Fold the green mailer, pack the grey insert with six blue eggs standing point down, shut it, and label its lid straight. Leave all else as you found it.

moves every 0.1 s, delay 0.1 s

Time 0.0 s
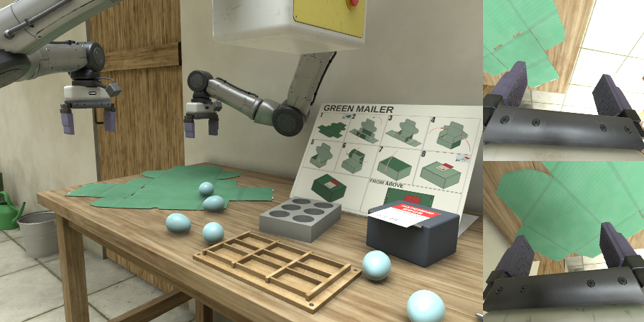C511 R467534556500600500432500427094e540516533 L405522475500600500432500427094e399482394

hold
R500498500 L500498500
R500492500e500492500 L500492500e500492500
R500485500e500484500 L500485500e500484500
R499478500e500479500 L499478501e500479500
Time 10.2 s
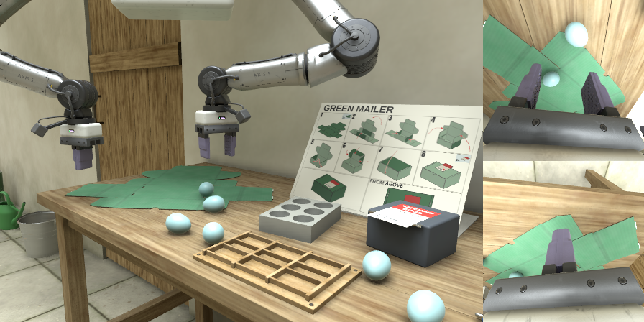C511 R399547477500600500405500532000e326464480 L483540476500600500406500465058e557477452

R495509522500482500500 L482521537500538500500
R497504510500492500500 L486516528501529500500e472513501
R499501503501498500500 L491510518501518500500e487511509
L496505509500509500500e496506508
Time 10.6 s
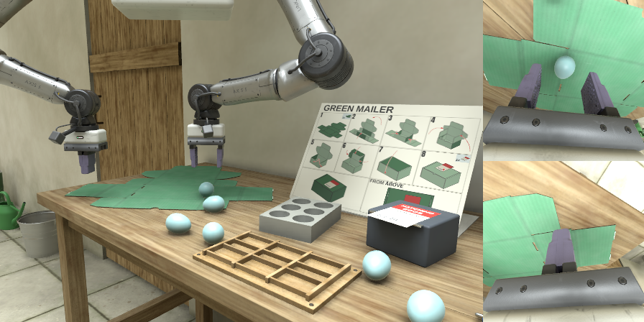C511 R397550486500600500400500509000e326464481 L476548491500600500401500516058e545483453

hold
L500500500
hold
hold
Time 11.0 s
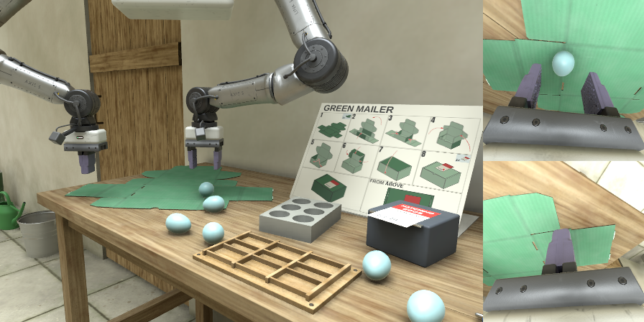C511 R397550485500600500400500510000e326464481 L475549492500600500402500519058e545483454

L500504502
L500510504500501500500
L500518507e503508517
L500525508500502500500e503511523
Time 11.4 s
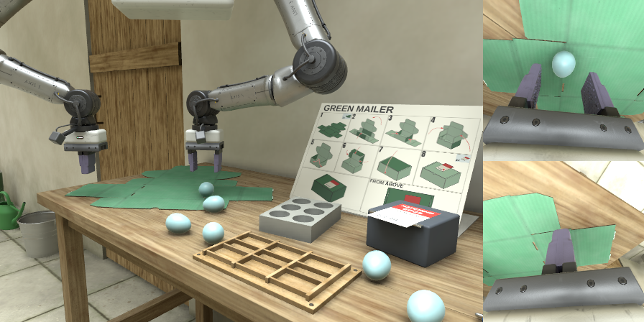C511 R397550485500600500400500510000e326464481 L475553493500600500402500520058e545485457

L501527509
R500500500 L499526505
L499522502
L500517501
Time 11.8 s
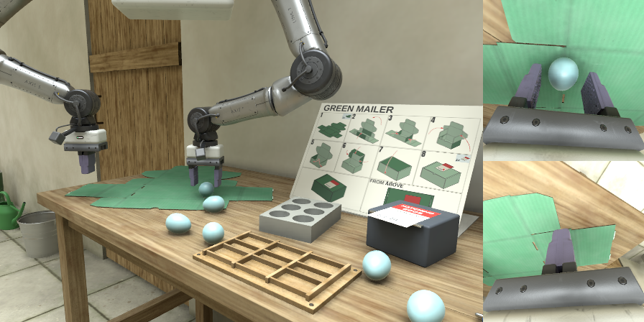C511 R397550485500600500400500510000e326464481 L475564496500600500402500521058e544488462

L501511500
L501506500500501500500
L500502500
hold
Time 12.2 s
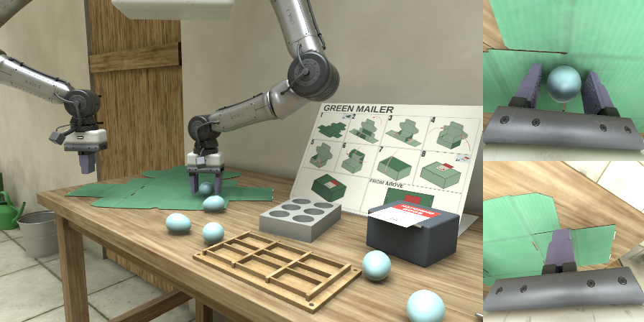C511 R397550485500600500400500510000e326464481 L475568496500600500402500522058e543489463

L500500500500500500480
hold
hold
hold
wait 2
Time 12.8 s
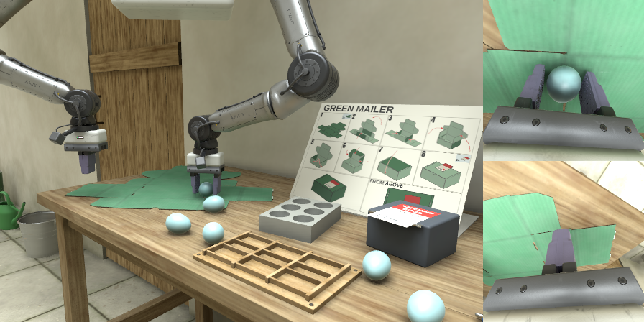C511 R397550485500600500400500510000e326464481 L476568496500600500402500522042e543489463

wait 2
L500499499500500500496
L500494499
L500488500
L500478500
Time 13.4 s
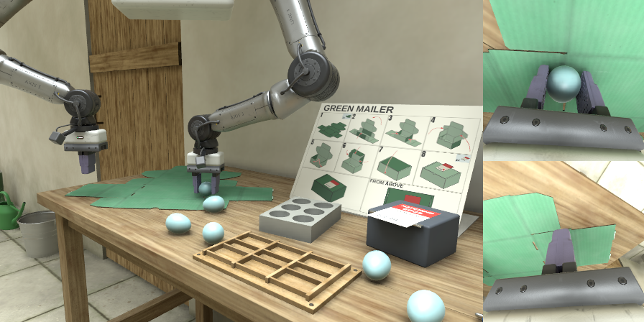C511 R397550485500600500400500510000e326464481 L475566496500600500402500522041e543488462

L501471499
L507472494500499500500
L514478487500498500500
L524488478500497500500
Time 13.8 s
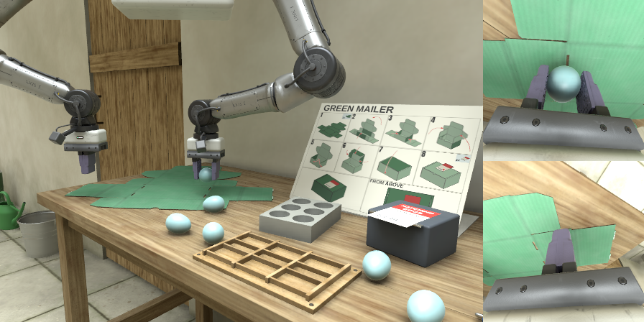C511 R397550486500600500400500510000e326464481 L477555494500600500402500521040e549485459

L532497470500496500500
L537502465500496500500
L539504464500496500500
L538504464500496500500
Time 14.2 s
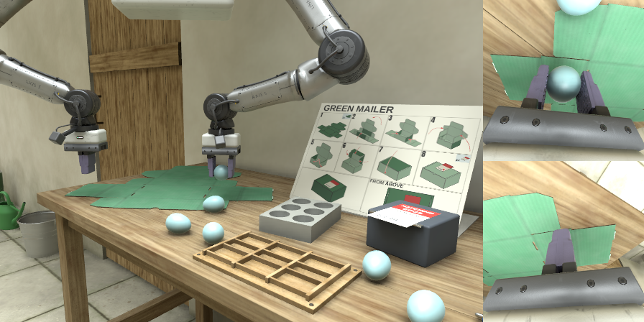C511 R397550485500600500400500510000e326464481 L494553479500600500401500515040e564474454

L537504466500496500500
L530509472500497500500
L522516480500497500500
L511523489
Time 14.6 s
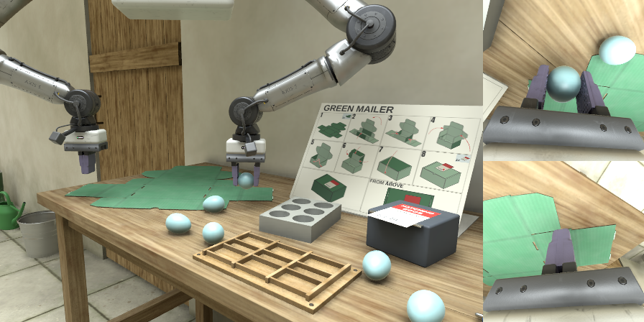C511 R397550485500600500400500510000e326464481 L506557467500600500401500510040e573466453

L504526496
L501522500
L500515501
L500509500
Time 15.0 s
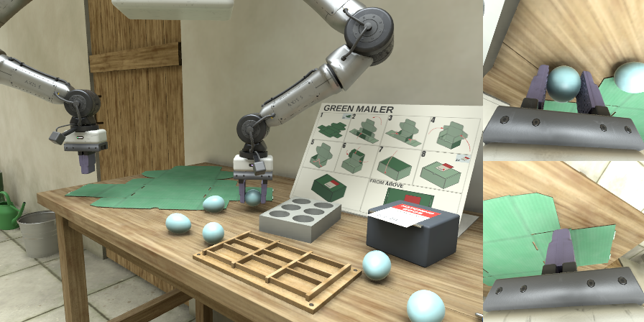C511 R397550486500600500400500510000e326464481 L508566466500600500400500509040e570469454

L500505500
L500502500
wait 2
L500501500500500500513
hold
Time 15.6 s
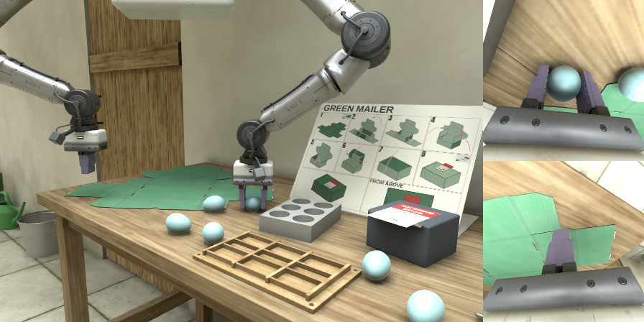C511 R397550485500600500400500510000e326464481 L508568466500600500400500509040e570470454

hold
hold
hold
hold
L500496500
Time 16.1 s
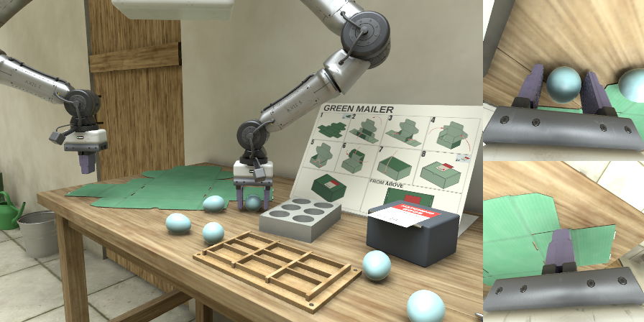C511 R397550485500600500400500510000e326464481 L508569465500600500400500509053e569470454

L500489500
L499481501
L497472503
L490472510500500500504
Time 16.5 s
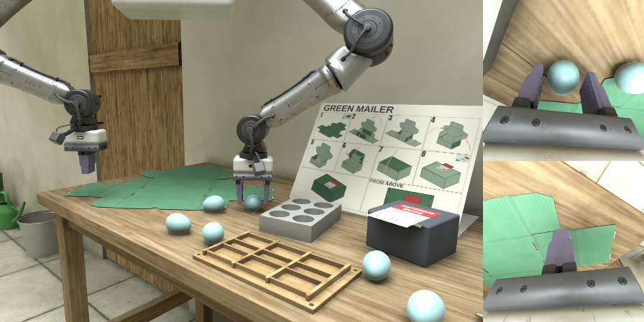C511 R397550485500600500400500510000e326464481 L507562466500600500400500509053e572467454

L480480521
L469490531e480519503
L462497538
L460501540
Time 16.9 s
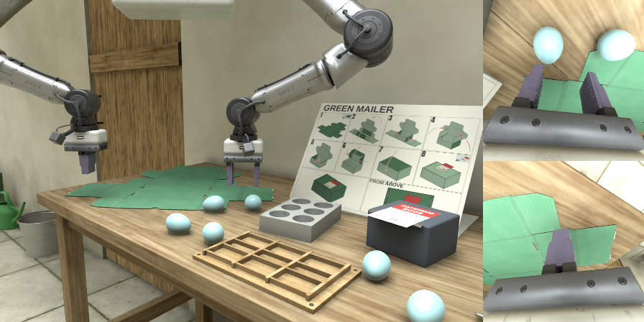C511 R397550486500600500400500510000e326464481 L498555476500600500400500509057e566473455

L459501542
L459501542
L459501541
L460502540
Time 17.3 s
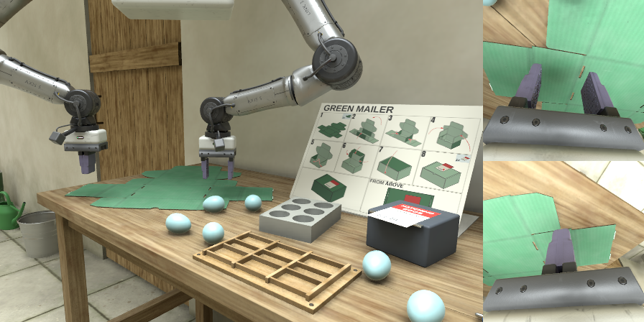C511 R397550485500600500400500510000e326464481 L478555496500600500400500509057e549487464

L461504538
L465510530
L471520517
L480525506
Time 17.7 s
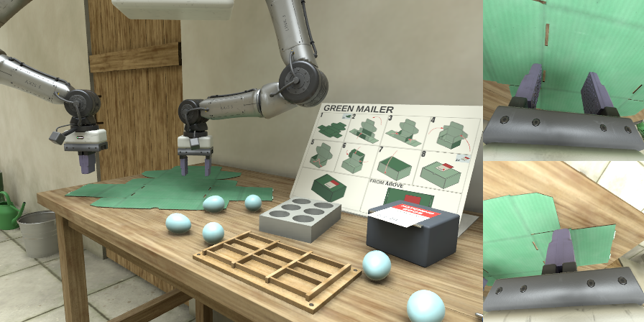C511 R397550486500600500400500510000e326464481 L463560509500600500400500509057e533495473

L489525500
L496521498
L499516498
L499511499
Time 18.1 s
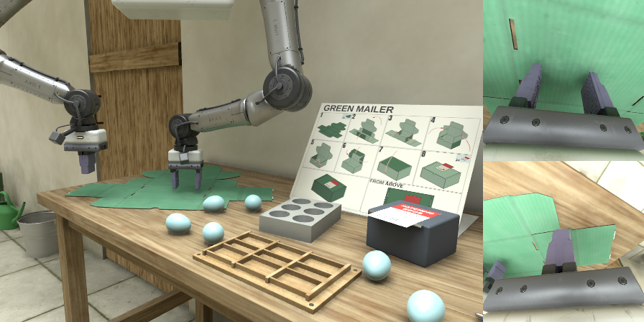C511 R397550485500600500400500510000e326464481 L460569509500600500400500509057e529496475

L500507500
L500506500
hold
hold
R499507501
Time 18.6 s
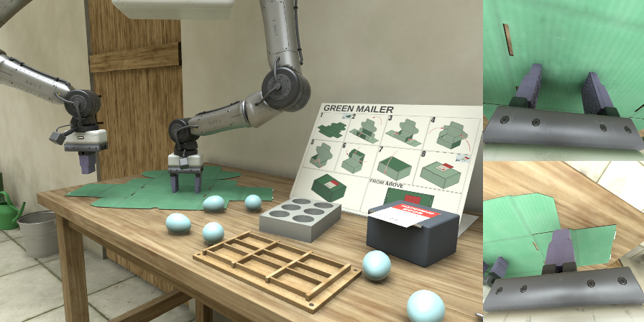C511 R397551485500600500400500510000e326464481 L460570509500600500400500509057e528496475

R498516501
R497528501
R497536502
R498536502
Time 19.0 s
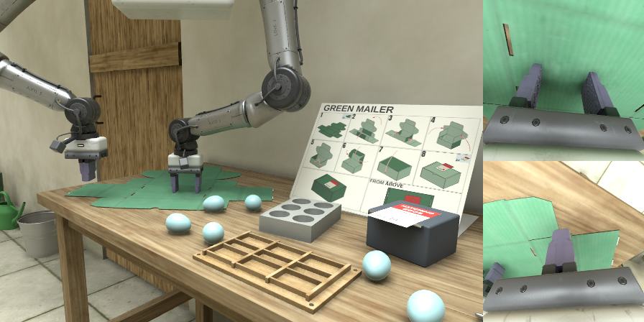C511 R397560486500600500400500510000e330469482 L460570509500600500400500509057e528496475

R499530501
R500519500
R501509500
R503503500
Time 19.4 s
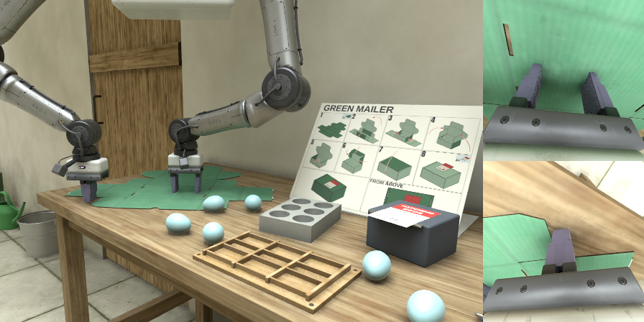C511 R397571486500600500400500510000e334473482 L460570509500600500400500509057e528496475

R504501500
R506498500
R506495500
R502489499
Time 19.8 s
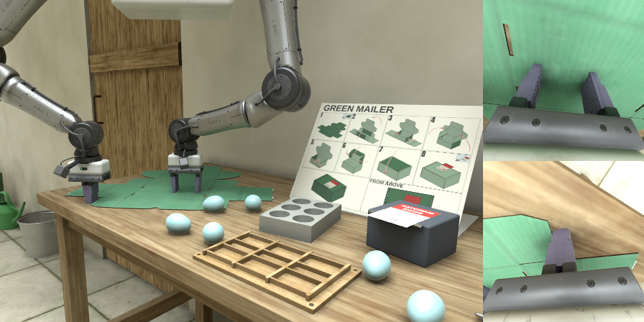C511 R398571486500600500400500510000e334473482 L460570509500600500400500509057e528496475

R504485499
R506483499
R508483499
R510484499
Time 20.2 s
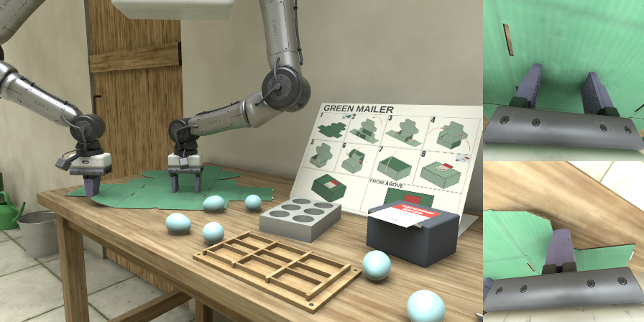C511 R399565486499600500400499510000e333472482 L460570509500600500400500509057e529496475

R512485499
R514487498
R516489498
R521491498
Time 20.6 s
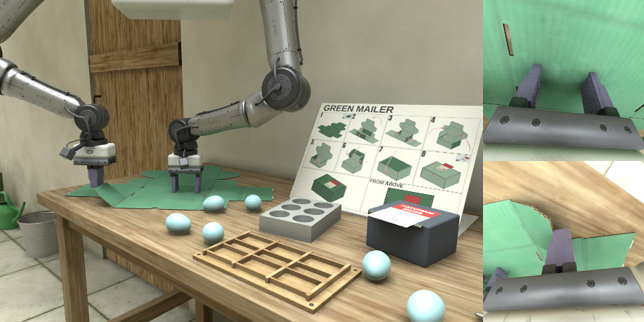C511 R403559486499600500400499510000e333472481 L460570509500600500400500509057e529496475

R527493497
R533498497
R534503497
R529506498
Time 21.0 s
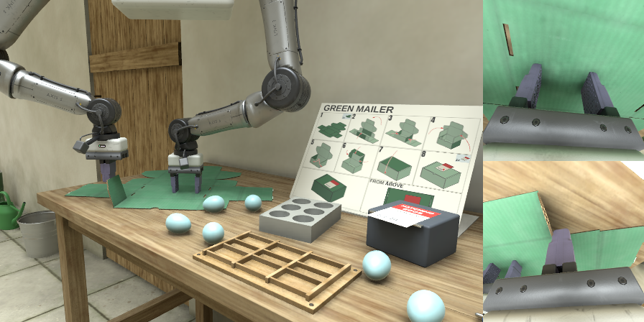C511 R415556484500600500400500510000e341479480 L460570509500600500400500509057e528496475

R525511498
R520517498
R515520499
R509521500
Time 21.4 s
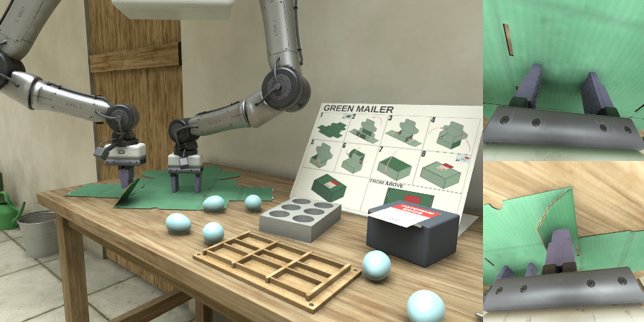C511 R425562483500600500400500510000e350486480 L460570509500600500400500509057e528496475

R505519500
R502514500
R500508500
R499504501
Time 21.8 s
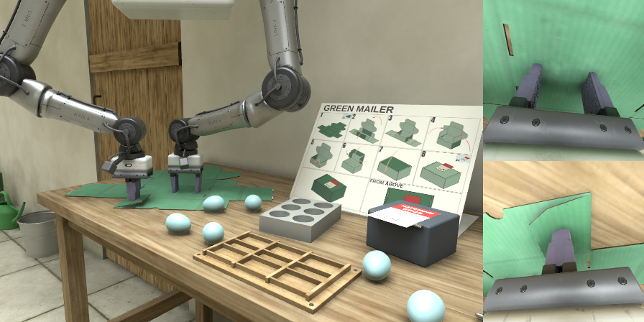C511 R428569483500600500400500510000e354488480 L460570509500600500400500509057e528496475

hold
hold
R497496501
R494488501
R488478502
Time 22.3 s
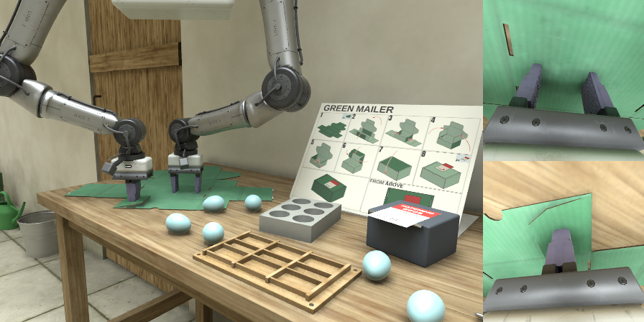C511 R427567483500600500400500510000e352487480 L460570509500600500400500509057e528496475

R482471503
R478473511
R477480520
R482489535
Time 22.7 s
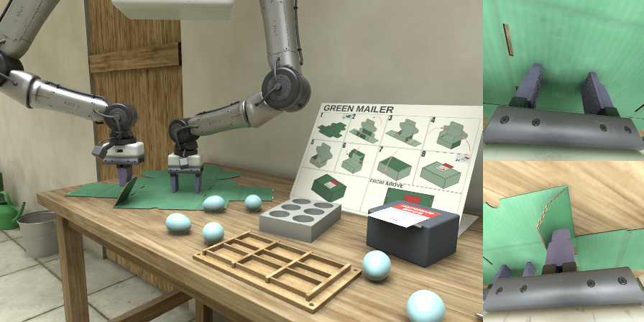C511 R420557487500600500400500510000e342480482 L460570509500600500400500509057e528496475

R487496545
R487502551
R483505551
R480507551
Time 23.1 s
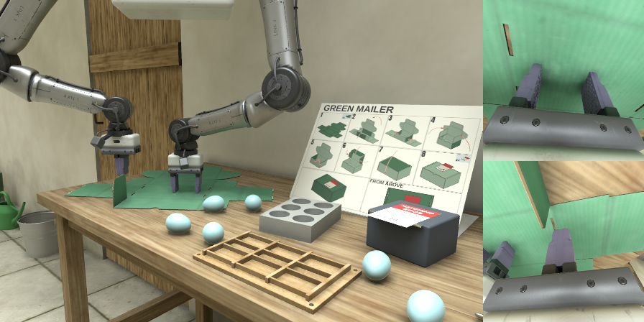C511 R413556506500600500400500510000e339478493 L460570509500600500400500509057e528496475

R479508550
R480509550
R482511548
R486516543
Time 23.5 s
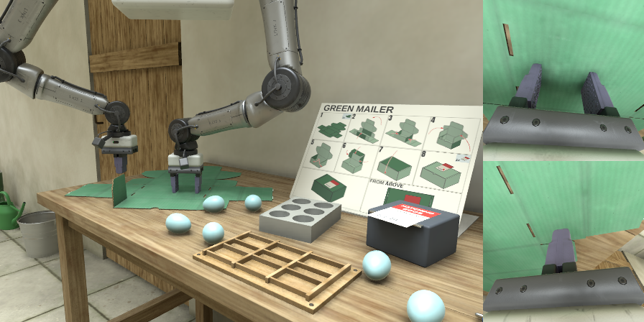C511 R405559528500600500400500510000e337475504 L460570509500600500400500509057e528496475

R490521536
R494522527
R497520519
R500514509
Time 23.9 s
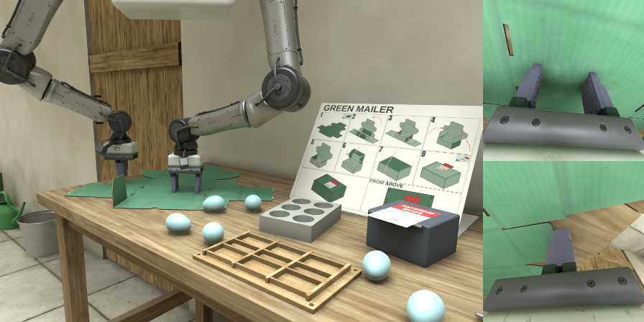C511 R402568542500600500400500510000e342477510 L460570509500600500400500509057e528496475

R502508503
R503503500
R504500500
R505498500
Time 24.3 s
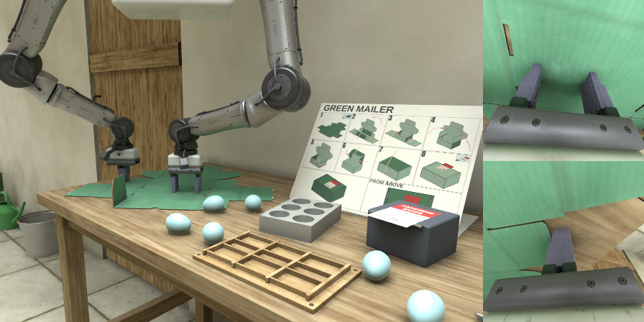C511 R403571543500600500400500510000e344479511 L460570509500600500400500509057e528496475

R503494500
R502489500
R504485499
R506484499
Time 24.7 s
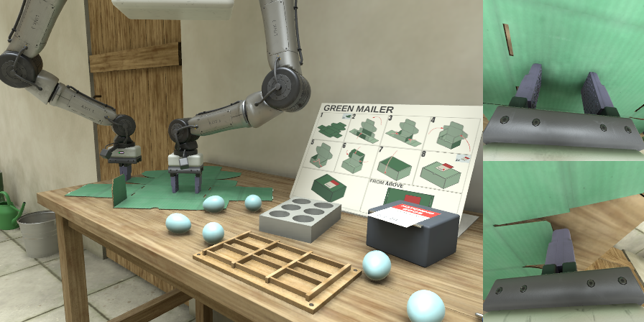C511 R404567543499600500400499509000e342478511 L460570509500600500400500509057e528496475

R508484499
R510484499
R512485499e501502498
R513488499
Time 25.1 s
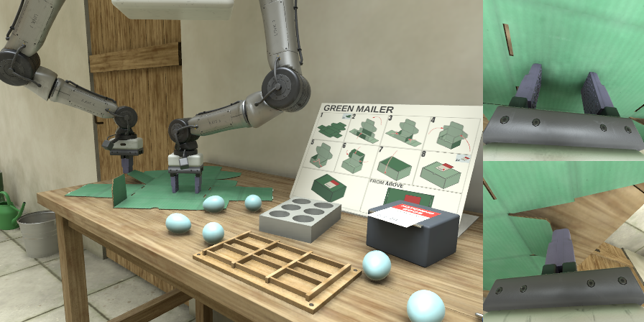C511 R406561543499600500400499509000e342477512 L460570509500600500400500509057e529496475

R516489498500500499500
R521491498
R526494497
R532499497
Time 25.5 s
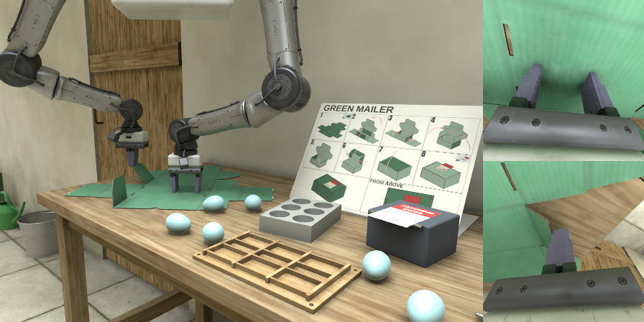C511 R413556543499600500400499509000e345480513 L459570509500600500400500509057e529496475

R531502497
R529506497
R525511497
R521517498
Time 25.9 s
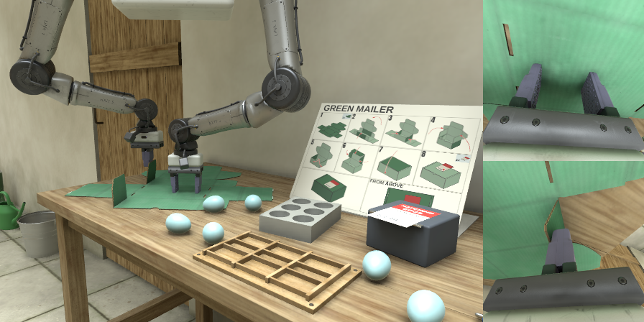C511 R426558541500600500400500509000e355485514 L459570509500600500400500509057e528496475

R516520499
R510521500
R505519500
R501514500
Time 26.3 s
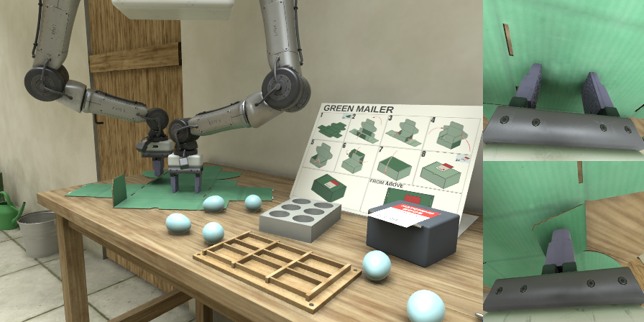C511 R433566541500600500400500509000e362489514 L459570509500600500400500509057e528496475

R500508500
R499504500
hold
hold
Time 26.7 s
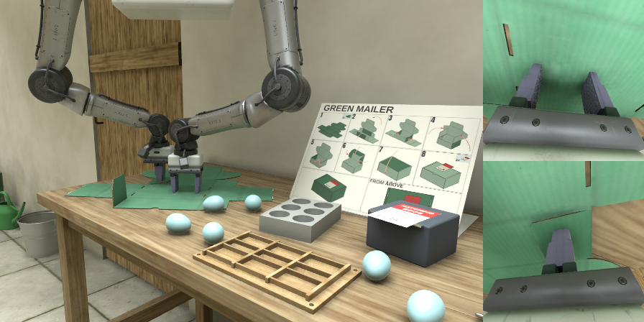C511 R433569541500600500400500509000e363489514 L459570509500600500400500509057e528496475

R496496501
R493489501
R487479502
R482471502500500500530 L500505500500500500460
R477470503 L501500501500500500460
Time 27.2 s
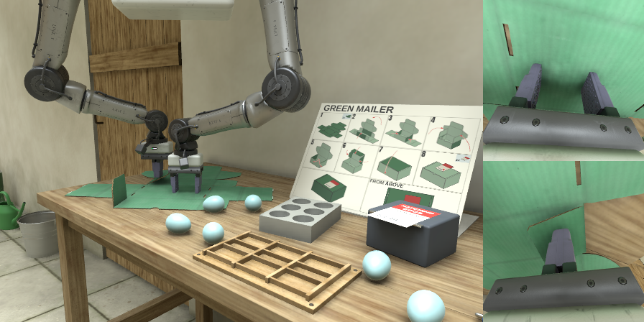C511 R430562541500600500400500509000e356486515 L459570509500600500400500509057e528496475

R477474503 L501493503500500500460
R486483502 L503482506
R497494501 L506474508500500500460
R503512501 L511476513500500500460e509498500
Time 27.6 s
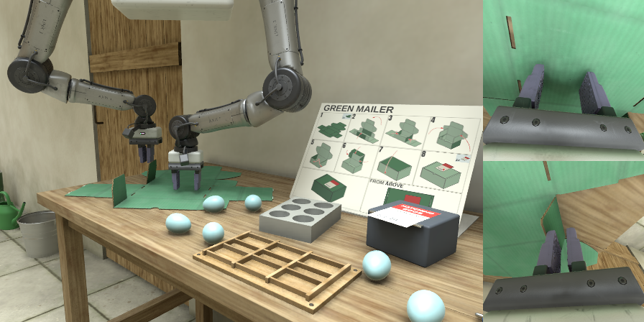C511 R422553542500600500400500509022e349482515 L460565511500600500400500509043e531496475

R503526501 L515482518500500500462
R501532501 L519489524
R501528500 L522494527e520500521
R501520499 L524496528e524499528
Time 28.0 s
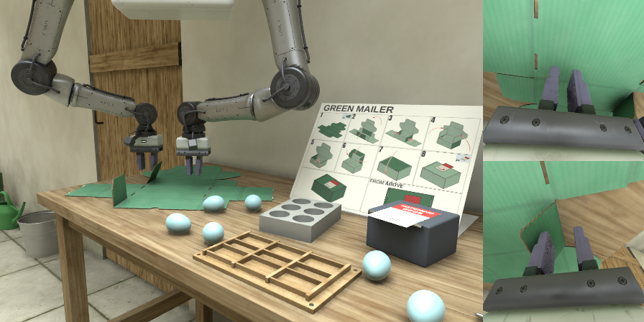C511 R423563542500600500400500509030e354485514 L467558519499600500400499509007e538496480

R500512500500500500470 L523496527e523498526
R499506500 L522496526e523497528
L521497524e522496527
R498501502 L516497520
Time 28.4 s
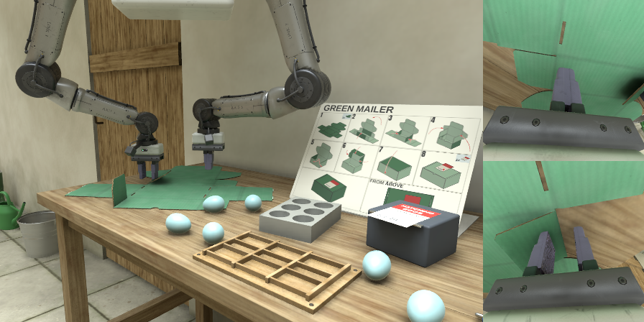C511 R423568542500600500400500510030e355486514 L477556531500600500400500509000e548494492

R496500504 L510498512
R492500506 L504499505
R490500509
R490500510
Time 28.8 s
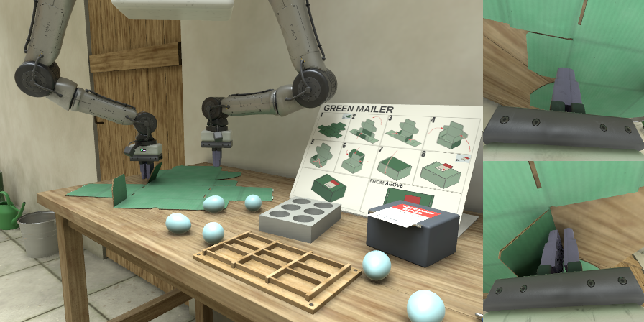C511 R421568544500600500400500509000e354484515 L481555535500600500400500509000e550494494

R490500509 L500501500
R492500507
R495500505
hold
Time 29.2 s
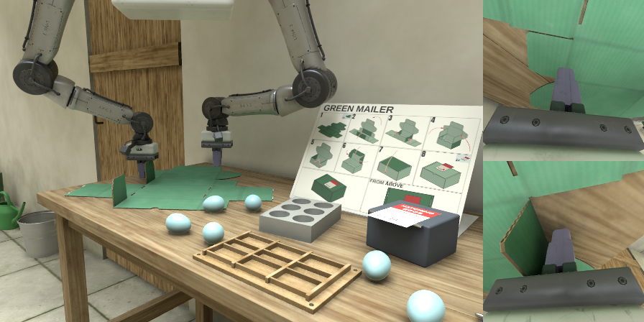C511 R417568548500600500400500509000e352483516 L481556535500600500400500509000e550494494

R499501501
hold
hold
R500494499500500500536
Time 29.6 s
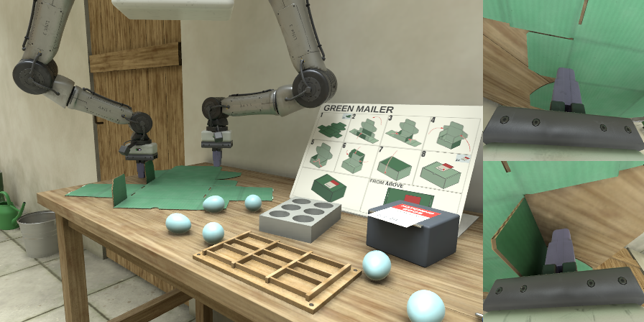C511 R416568548500600500400500509000e352483516 L481556535500600500400500509000e550494494

R500488498
R499479498e492496496
R500472497
R503471494
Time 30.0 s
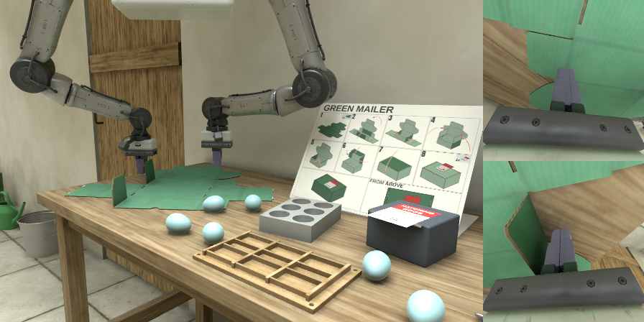C511 R416561548500600500400500509008e348481515 L481556535500600500400500509000e550494494

R506473493
R510482492
R513490491
R513496492
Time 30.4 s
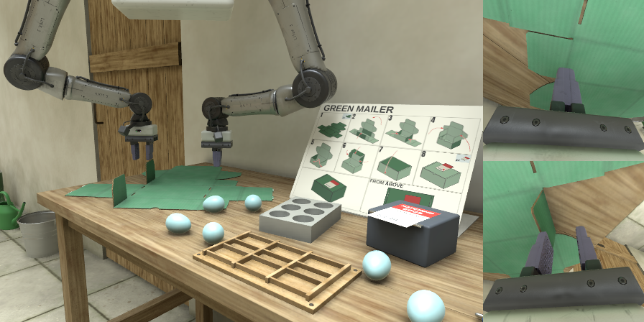C511 R419551544500600500400500509036e348481515 L481556535500600500400500509000e550494494

R509499495
R505500498
hold
hold
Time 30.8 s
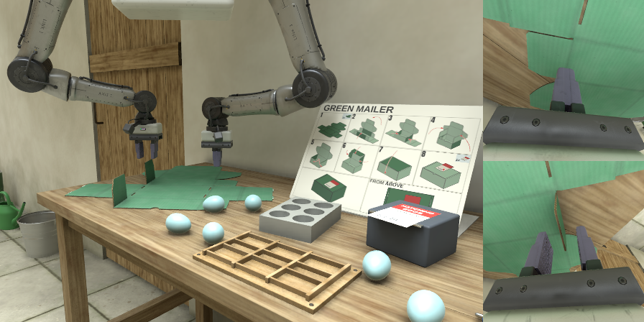C511 R423550543500600500400500510036e349482515 L481556535500600500400500509000e550494494

hold
R500506500
R500513500
R500523500
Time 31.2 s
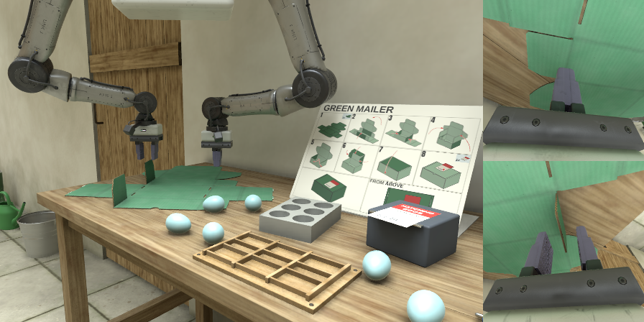C511 R423553543500600500400500510036e350482515 L481556535500600500400500509000e550494494

R500529500
R500529500
R501524500
R500517500
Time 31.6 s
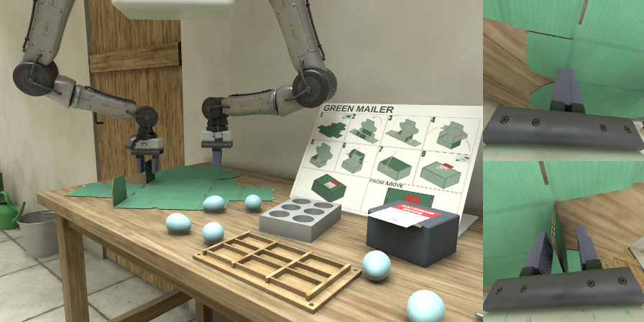C511 R423565543500600500400500510036e354485514 L481556535500600500400500509000e550494494

R500510499
R500504499
R500501500
hold
